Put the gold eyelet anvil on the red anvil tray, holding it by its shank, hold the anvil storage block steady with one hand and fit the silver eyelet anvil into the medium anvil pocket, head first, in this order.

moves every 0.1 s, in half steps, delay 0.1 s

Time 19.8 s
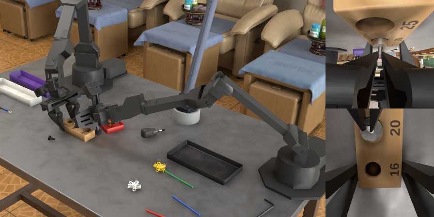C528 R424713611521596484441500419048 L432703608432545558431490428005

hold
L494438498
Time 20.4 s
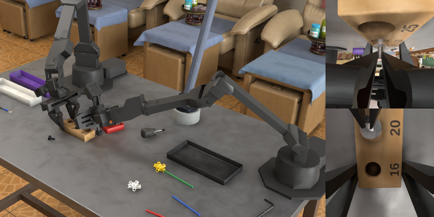C528 R424713611521596484441500419048 L433704607432544559432491428005

hold
L494434498503498511500
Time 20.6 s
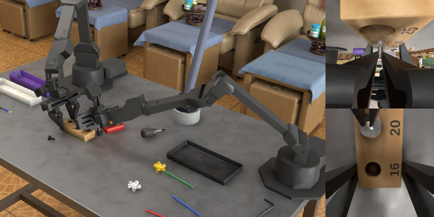C528 R424713611521596484441500419048 L433704607432545559431491428005

hold
hold
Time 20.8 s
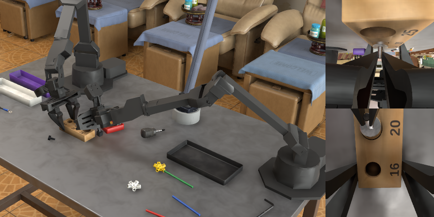C528 R424713611521596484441500419048 L433704607432544559432491428005

L494462498503500505500
L496490499502500499500
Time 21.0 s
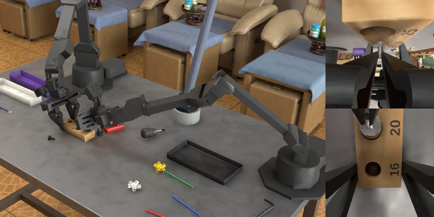C528 R424713611521596484441500419048 L433704607432544558432491428005

L498502501500502492500
R501496498 L496508501497502487500
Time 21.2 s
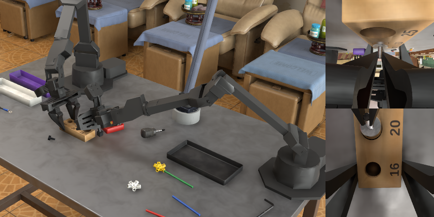C528 R425713611521596484441500419048 L434704607433545559432492427005

L495504503494502484500
L496504501490504485500
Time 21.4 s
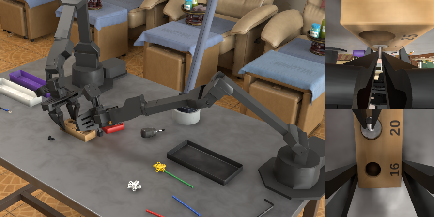C528 R425713611521596485442500419048 L433705607435548559432496427005

L496504501489504487500
L496506499490504491500
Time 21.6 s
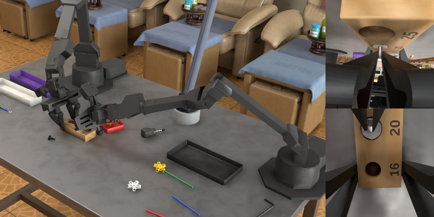C528 R425713611521596485441500419048 L433705607437552558431498427005

hold
hold
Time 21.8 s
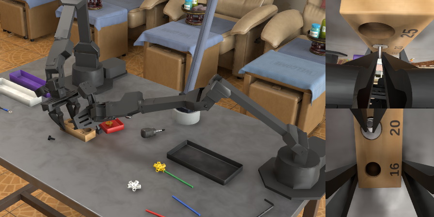C528 R425713611521596485441500419048 L433705608439555557431498428005

hold
L497482497501500502500
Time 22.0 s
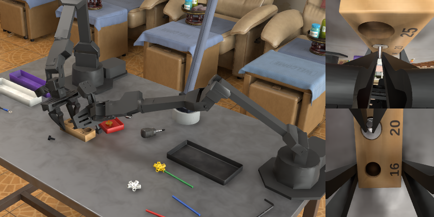C528 R425713611521596485441500419048 L433705608440555557430498429005

L495462496503498505519
L495458496
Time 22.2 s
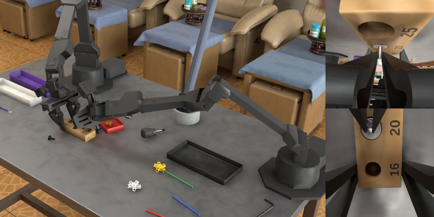C528 R425713611521596485441500419048 L433705608440556557430498429006

hold
hold
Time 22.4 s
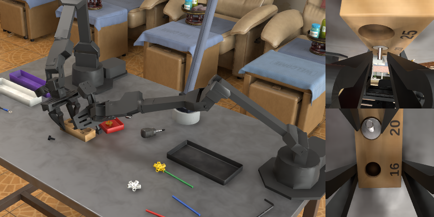C528 R425713611521596485441500419048 L433706608440556557430498428023

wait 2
R500496500500500500518 L499436496
R501496502 L505418491504498509500
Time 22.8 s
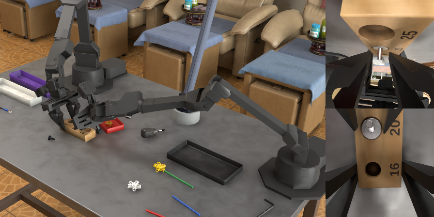C528 R425713611521596485441500419048 L433706608440556557430498428024

R503496503 L512398485
L516380478
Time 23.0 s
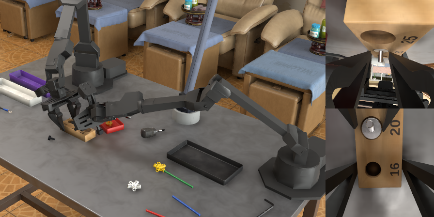C528 R425713611521596485441500419059 L434706607441557557430499428024

R502496501 L521372468503498511500
R501490498498500501500 L524372465
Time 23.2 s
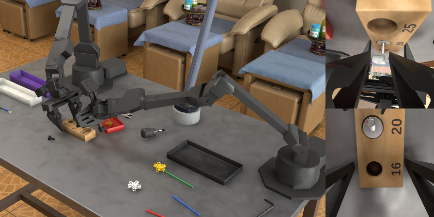C528 R425714612522597485441501419066 L436702606440556557430499428024

R496472493495500503500 L523382467
R491448487491500502500 L519398474502500509500
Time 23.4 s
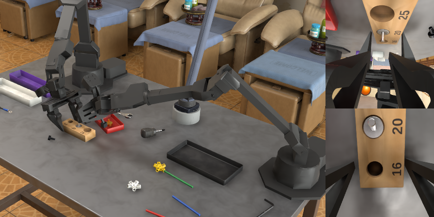C528 R425714612522597485441501419066 L438696604440556557431499428024

R489424489 L512418485
R485406488489500503500
